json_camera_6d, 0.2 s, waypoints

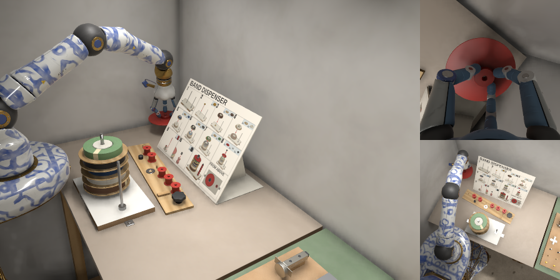R -192 -118 1504, -6 74 67, 81 -36 47, 31, tips 0 -28 147, 13 8 142, -22 17 147. Base. Camera 676, 4 -89 -46
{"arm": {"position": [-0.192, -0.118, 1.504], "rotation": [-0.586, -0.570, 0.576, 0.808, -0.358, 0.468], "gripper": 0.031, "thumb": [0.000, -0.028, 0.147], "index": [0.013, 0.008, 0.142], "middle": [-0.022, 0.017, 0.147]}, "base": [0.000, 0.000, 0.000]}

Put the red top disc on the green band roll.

{"arm": {"position": [-0.218, -0.134, 1.458], "rotation": [-0.553, -0.577, 0.601, 0.831, -0.331, 0.446], "gripper": 0.017, "thumb": [0.000, -0.019, 0.144], "index": [0.013, 0.008, 0.142], "middle": [-0.013, 0.005, 0.142]}, "base": [0.000, 0.000, 0.000]}
